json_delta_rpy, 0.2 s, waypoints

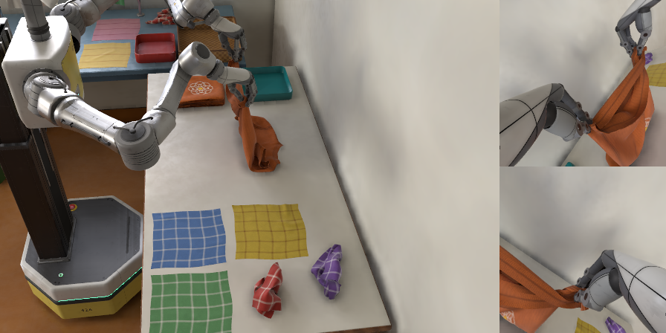R 694 -205 328, 24 1 -97, 97 0 24, 0, tips 17 40 135, 25 55 136, 6 54 136, -11 51 131. L 692 62 327, 22 -12 -97, -84 48 -25, 0, tips 17 -44 135, 27 -54 136, 5 -53 135, -11 -51 131. Base. Camera 507 -1561 1288, 11 73 -68, 99 -13 2

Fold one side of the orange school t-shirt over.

{"right": {"position": {"x": -20.8, "y": 0.1, "z": -16.5}, "rotation": {"roll": 0.0, "pitch": 2.2, "yaw": 0.1}, "thumb": {"thumb_x": 6.9, "thumb_y": 47.4, "thumb_z": -27.9}, "index": {"index_x": -7.6, "index_y": -27.6, "index_z": -15.2}, "middle": {"middle_x": -1.4, "middle_y": -17.2, "middle_z": -10.1}, "ring": {"ring_x": 0.0, "ring_y": 0.7, "ring_z": 0.0}}, "left": {"position": {"x": -21.2, "y": 0.3, "z": -16.6}, "rotation": {"roll": 0.9, "pitch": 1.6, "yaw": -0.5}, "thumb": {"thumb_x": 6.8, "thumb_y": -45.8, "thumb_z": -27.9}, "index": {"index_x": -9.2, "index_y": 27.1, "index_z": -15.2}, "middle": {"middle_x": -0.3, "middle_y": 13.5, "middle_z": -8.3}}}
